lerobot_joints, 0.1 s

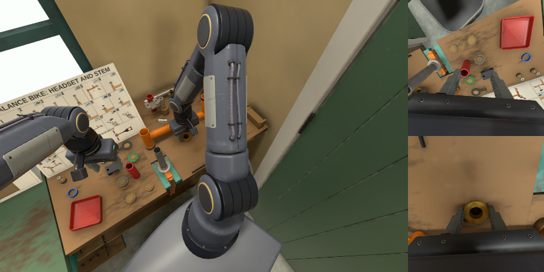R joints 29 33 -2 114 -37 28 20, 368 -375 800, 0 0 -100, 30 96 0, 46. L joints -41 43 0 92 -18 59 7, 402 -71 961, 0 0 -100, 71 71 0, 59. Torso joints 511. Base. Camera 16 -57 1512, 34 -43 -84, -78 -62 0
{"right_j1.pos": 28.5, "right_j2.pos": 32.6, "right_j3.pos": -1.6, "right_j4.pos": 114.2, "right_j5.pos": -37.1, "right_j6.pos": 27.8, "right_j7.pos": 19.7, "right_grip.pos": 42, "left_j1.pos": -41.1, "left_j2.pos": 43.4, "left_j3.pos": 0.2, "left_j4.pos": 92.2, "left_j5.pos": -18.0, "left_j6.pos": 58.9, "left_j7.pos": 7.4, "left_grip.pos": 53, "t1.pos": 511.3, "forward.pos": 0.0, "left.pos": 0.0, "turn_left.pos": 0.0}

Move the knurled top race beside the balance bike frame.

{"right_j1.pos": 28.6, "right_j2.pos": 33.2, "right_j3.pos": -1.8, "right_j4.pos": 114.0, "right_j5.pos": -37.2, "right_j6.pos": 27.5, "right_j7.pos": 19.7, "right_grip.pos": 32, "left_j1.pos": -41.1, "left_j2.pos": 43.4, "left_j3.pos": 0.2, "left_j4.pos": 92.2, "left_j5.pos": -18.0, "left_j6.pos": 58.9, "left_j7.pos": 7.4, "left_grip.pos": 53, "t1.pos": 511.3, "forward.pos": -0.1, "left.pos": 0.1, "turn_left.pos": 0.0}
